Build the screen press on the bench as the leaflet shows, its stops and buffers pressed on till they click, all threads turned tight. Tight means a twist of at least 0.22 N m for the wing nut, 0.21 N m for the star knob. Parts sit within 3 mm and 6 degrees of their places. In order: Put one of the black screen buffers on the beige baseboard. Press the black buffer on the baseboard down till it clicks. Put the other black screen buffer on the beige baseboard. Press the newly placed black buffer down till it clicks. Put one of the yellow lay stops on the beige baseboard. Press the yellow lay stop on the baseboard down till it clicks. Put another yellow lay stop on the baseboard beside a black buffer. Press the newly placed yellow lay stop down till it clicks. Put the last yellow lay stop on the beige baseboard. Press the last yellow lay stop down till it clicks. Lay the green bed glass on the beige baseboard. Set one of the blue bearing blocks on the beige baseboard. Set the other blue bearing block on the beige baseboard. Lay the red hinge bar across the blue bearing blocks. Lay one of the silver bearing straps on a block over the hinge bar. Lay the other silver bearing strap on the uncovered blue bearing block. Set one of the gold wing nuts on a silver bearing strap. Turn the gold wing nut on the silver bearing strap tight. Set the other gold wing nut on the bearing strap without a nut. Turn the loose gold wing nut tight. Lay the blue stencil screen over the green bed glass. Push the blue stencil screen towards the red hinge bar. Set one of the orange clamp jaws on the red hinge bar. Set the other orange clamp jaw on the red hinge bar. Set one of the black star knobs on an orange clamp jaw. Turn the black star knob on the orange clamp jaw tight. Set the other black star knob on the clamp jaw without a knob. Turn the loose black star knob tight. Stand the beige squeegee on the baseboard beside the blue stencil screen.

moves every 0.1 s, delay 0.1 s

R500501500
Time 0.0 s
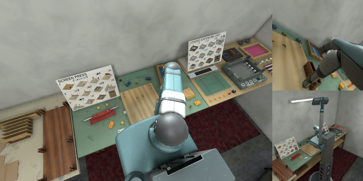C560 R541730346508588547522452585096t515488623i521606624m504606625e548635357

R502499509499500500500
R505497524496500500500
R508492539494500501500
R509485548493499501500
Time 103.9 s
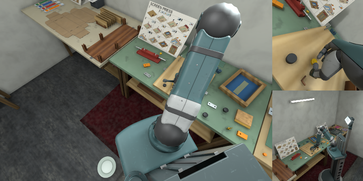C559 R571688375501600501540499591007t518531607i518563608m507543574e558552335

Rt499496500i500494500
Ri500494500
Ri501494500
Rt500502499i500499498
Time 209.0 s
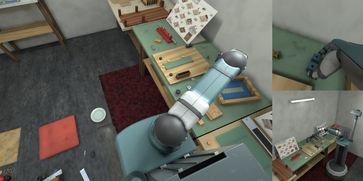C560 R664691414490590543597499523034t515513624i515580626m506544572e590594333

Rt500511499i501488499m500500497
Rm500500497
Rm500500497
Rm500500497
R500496500
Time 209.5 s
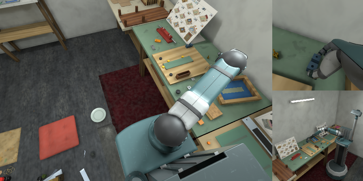C560 R664691414490590543597499523033t515513624i515579626m506544568e590594333

R500488500m500500497
R499478500
R496472499
R488468498499499500500t501512499m500501498
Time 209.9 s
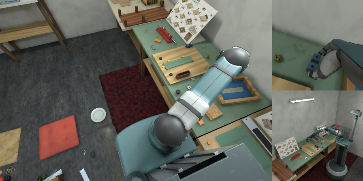C560 R664685413491590543597499523033t515513624i515579626m507544565e590590332

R478466497499497500500
R468468495499496500500
R460474494498495500500
R458486494498494500500
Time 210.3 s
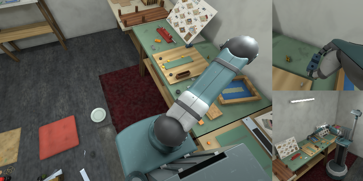C560 R654671412489590542596499527034t515514624i515580626m506545563e584575329

R459499494498494500500
R467510496498495500500
R480517498499497500500
R490516500
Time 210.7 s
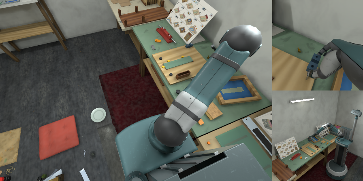C560 R639671409487591539594499534034t515514624i515580626m506545563e577565328

hold
R499503500
R500501500
hold
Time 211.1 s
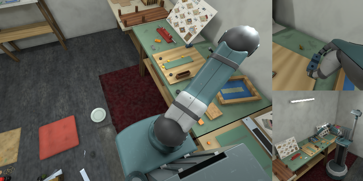C560 R638674409487591539594499534034t515514624i515580626m506545563e577567329

R500502501
R500505500500500501500t502511499
R501507500
R501507500
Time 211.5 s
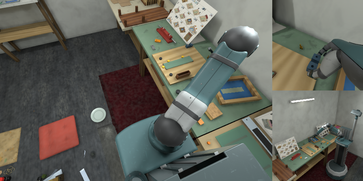C560 R638675409486591538594500534034t516514624i515580626m506545563e577567329

R500506500500500500500
hold
hold
hold
